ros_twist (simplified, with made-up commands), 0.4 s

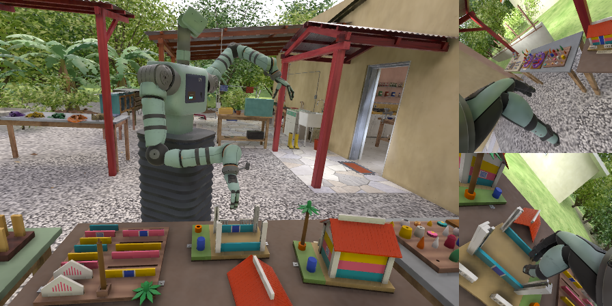R 408 -275 845, 0 -2 -100, 48 -87 2, 18, tips 13 24 105, 18 54 106, 4 54 105. L 435 355 1231, 0 0 -100, -100 0 0, 81, tips 13 10 103, 18 -89 104, 3 -90 105. Base. Camera 679 -1042 1280, -35 90 -27, 92 38 6

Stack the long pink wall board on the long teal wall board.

right_twist: {linear: {x: -0.133, y: -0.150, z: 0.041}, angular: {x: 0.02, y: -0.01, z: 0.01}}
right_gripper: {position: 0.018}
right_thumb: {thumb_x: 0.000, thumb_y: 0.000, thumb_z: 0.000}
right_index: {index_x: 0.000, index_y: 0.000, index_z: 0.000}
right_middle: {middle_x: 0.000, middle_y: 0.000, middle_z: 0.000}
left_twist: {linear: {x: 0.000, y: 0.000, z: 0.000}, angular: {x: 0.00, y: 0.00, z: 0.00}}
left_gripper: {position: 0.081}
left_thumb: {thumb_x: 0.000, thumb_y: 0.000, thumb_z: 0.000}
left_index: {index_x: 0.000, index_y: 0.000, index_z: 0.000}
left_middle: {middle_x: 0.000, middle_y: 0.000, middle_z: 0.000}
cmd_vel: {linear: {x: 0.000, y: 0.000}, angular: {z: 0.000}}
